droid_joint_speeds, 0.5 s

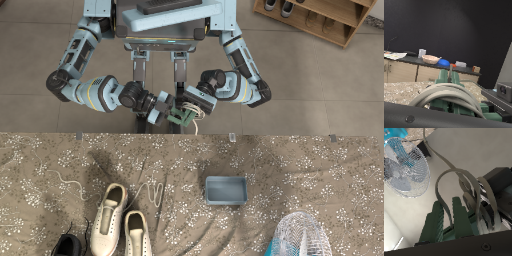R joints 114 24 -64 100 -106 33 -152, 571 91 417, 39 91 -14, -87 42 26, 15. L joints 91 30 -37 123 -158 57 41, 590 88 460, 86 -49 12, -50 -87 0, 4. Torso joints 373. Camera 1219 -3 1694, -44 8 -90, 2 100 8

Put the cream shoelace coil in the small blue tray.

[-0.05, 0.24, 0.10, 0.24, 0.08, 0.06, 0.20, 0.87, 0.00, 0.00, 0.00, 0.00, 0.00, 0.00, 0.00, 0.94, 0.000]
